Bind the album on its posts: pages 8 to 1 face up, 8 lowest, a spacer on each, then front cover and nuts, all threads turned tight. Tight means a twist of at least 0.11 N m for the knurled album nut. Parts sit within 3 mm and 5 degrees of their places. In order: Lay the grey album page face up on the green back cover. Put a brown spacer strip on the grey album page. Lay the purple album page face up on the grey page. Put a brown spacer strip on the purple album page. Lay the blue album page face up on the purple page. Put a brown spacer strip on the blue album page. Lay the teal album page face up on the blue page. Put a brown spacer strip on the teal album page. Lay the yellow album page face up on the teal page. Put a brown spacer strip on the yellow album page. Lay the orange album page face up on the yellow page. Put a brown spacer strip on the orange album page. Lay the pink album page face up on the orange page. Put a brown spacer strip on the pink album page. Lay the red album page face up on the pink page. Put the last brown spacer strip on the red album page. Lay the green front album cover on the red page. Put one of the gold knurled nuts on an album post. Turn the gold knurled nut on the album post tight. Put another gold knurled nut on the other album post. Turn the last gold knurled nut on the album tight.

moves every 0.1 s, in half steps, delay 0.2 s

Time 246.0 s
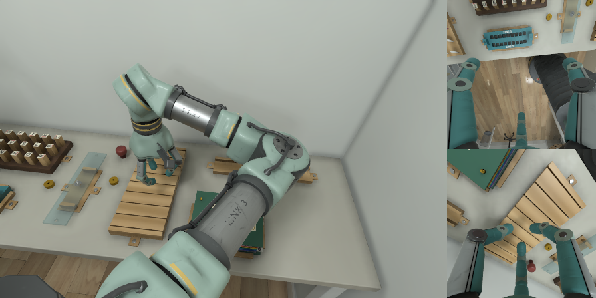C545 R458623352500600500401500485035t500475647i522512646m478513646e524580325 L349566322500600500594500533142t500582647i571459647m429459647e312524264

R353498532502480502500e366484556
R373508530502482502500e382494541
R401526522500486502500
R437544515500490500500
R468556505
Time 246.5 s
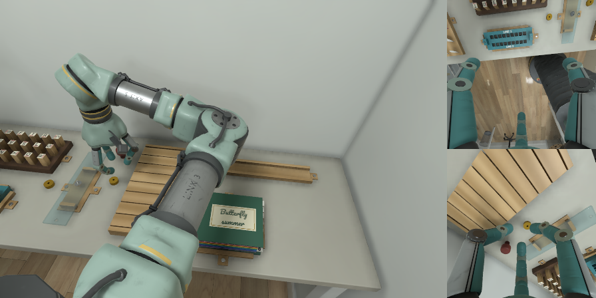C545 R434624358500600500403500474035t500475647i522512646m478513646e500579336 L349566322500600500594500533142t500582647i571459647m429459647e312524264

R488554501
R498544498
R500528498
R500514498
hold
